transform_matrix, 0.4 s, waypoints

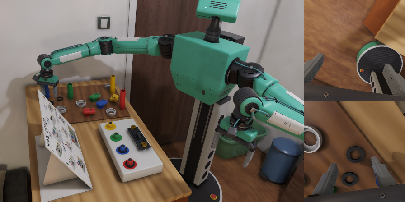R 601 -673 74, -1 0 -100, 61 -79 -1, 62. L 453 397 281, 0 0 -100, 0 -100 0, 110. Base. Camera 1152 627 833, -65 -58 -49, -70 70 11
right matrix: 0.794 0.608 -0.015 0.601 0.608 -0.794 0.003 -0.673 -0.010 -0.012 -1.000 0.074; gripper: 0.062
left matrix: 1.000 -0.001 -0.004 0.453 -0.001 -1.000 0.005 0.397 -0.004 -0.005 -1.000 0.281; gripper: 0.110
base: 0.000 0.000 0.000

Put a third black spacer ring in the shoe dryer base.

right matrix: 0.793 0.608 -0.017 0.600 0.609 -0.794 0.004 -0.675 -0.011 -0.013 -1.000 0.022
left matrix: 1.000 -0.001 -0.005 0.453 -0.001 -1.000 0.004 0.397 -0.005 -0.004 -1.000 0.281
